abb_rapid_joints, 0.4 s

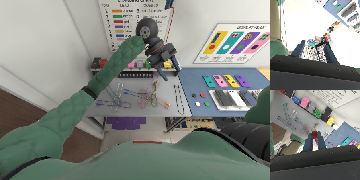R joints 115 56 -93 106 106 -94 16, 739 -294 1402, 13 10 -99, 58 -81 0, 15. L joints 51 2 -51 122 -88 97 -61, 418 -235 1233, -50 -51 -69, 31 -86 41, 60. Torso joints 800. Base. Head -9 54. Camera 136 -17 1549, 57 -9 -82, -16 -99 0
T_ROB_R: MoveAbsJ [115.1,55.9,-92.8,106.4,105.6,-93.9,16.3], vmax, fine, tool0;
T_ROB_R: g_MoveTo 15.0;
T_ROB_L: MoveAbsJ [51.3,1.9,-51.3,121.7,-87.6,97.3,-61.4], vmax, fine, tool0;
T_ROB_L: g_MoveTo 60.2;
Set_torso [800.2];
Set_base [0.0,0.0,0.0];
Set_head [-9.4,54.3];

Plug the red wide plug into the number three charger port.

T_ROB_R: g_MoveTo 0.1;
T_ROB_L: MoveAbsJ [52.1,4.6,-64.3,119.9,-105.0,97.4,-70.5], vmax, fine, tool0;
Set_base [0.0,0.1,0.0];
